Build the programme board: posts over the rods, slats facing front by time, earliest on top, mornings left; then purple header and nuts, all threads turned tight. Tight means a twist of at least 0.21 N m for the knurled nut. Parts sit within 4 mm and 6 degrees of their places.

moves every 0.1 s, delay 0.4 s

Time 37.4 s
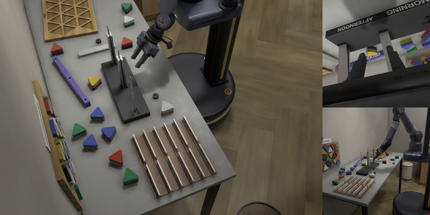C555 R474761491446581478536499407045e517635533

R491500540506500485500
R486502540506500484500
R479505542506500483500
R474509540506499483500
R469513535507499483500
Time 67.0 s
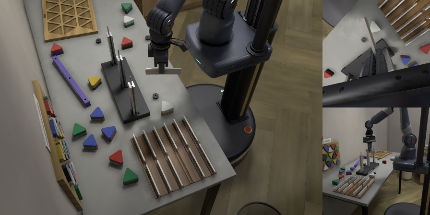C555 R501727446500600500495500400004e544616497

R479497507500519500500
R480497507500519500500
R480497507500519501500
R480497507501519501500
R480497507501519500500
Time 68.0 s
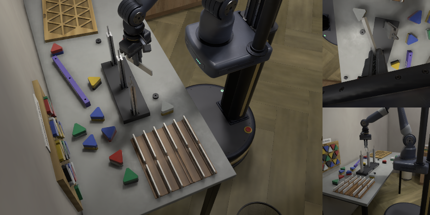C555 R479724454501600500430501428004e535618496

R484497505500515501500
R489498504500510500500
R495499503500505500500
hold
hold
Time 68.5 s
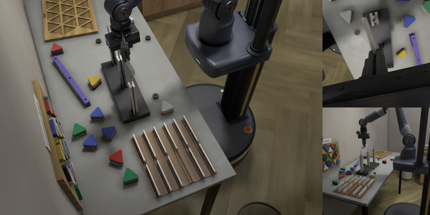C555 R468723457500600500410500457004e529620496

hold
R498503509
R496509516
R497518515
R499526509
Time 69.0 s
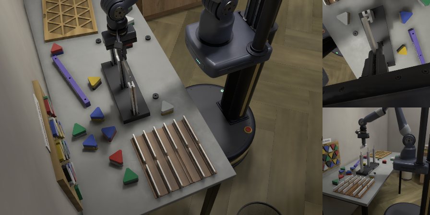C555 R466722458500600500407500463004e528621496

R500527505
R499527506
R499523506499501499500
R499517505
R499509505
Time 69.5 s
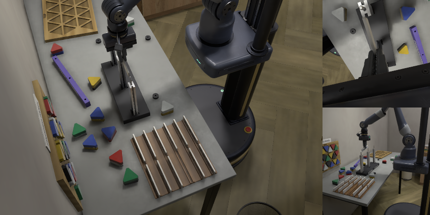C555 R465730462499600501407500463005e525622496

R499503505
hold
hold
R500500503
R500497501
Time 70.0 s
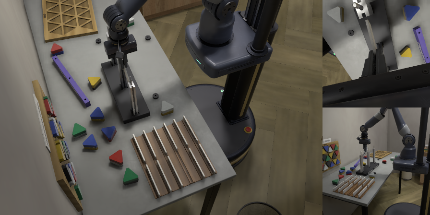C555 R465738462500600500407500464004e521624494

R501492500
R501487499
R503483498
R505482498
R506482499
R506484499
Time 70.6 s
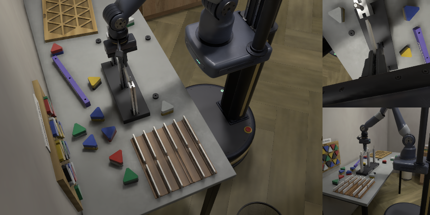C555 R465736462500600500407500464004e522624494

R504490500
hold
hold
hold
hold
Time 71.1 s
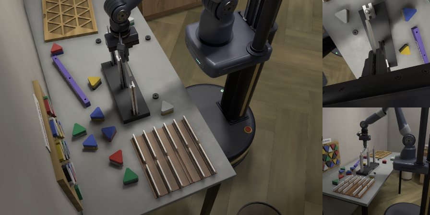C555 R468727461500600500407500464004e527621496

R503501496
R504503492
R504505492
R502506496
R501504498
hold
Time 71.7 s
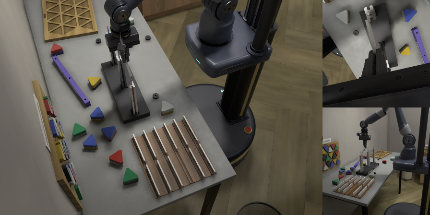C555 R468727459500600500407500464004e528621496

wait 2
R500500502
R500502503
R500504504
R499505504
R499506505
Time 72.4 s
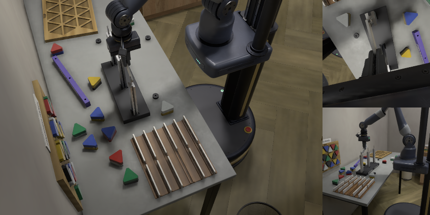C555 R469729457500600500407500464004e527622494

R499508506
R498509507
R498509506
R499509506
R499509506
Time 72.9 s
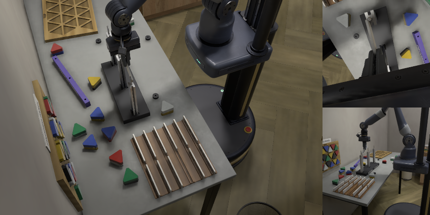C555 R469730458501600497407500463004e526622495

R499510506
R499510505
R499510505
R499509504
R500510504
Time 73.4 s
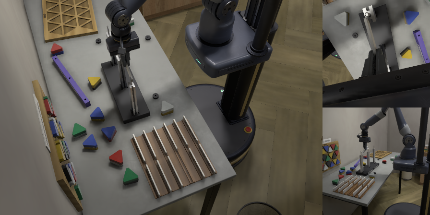C555 R468733460501600497407500464004e525622495

R500510504
R500509504
hold
hold
hold
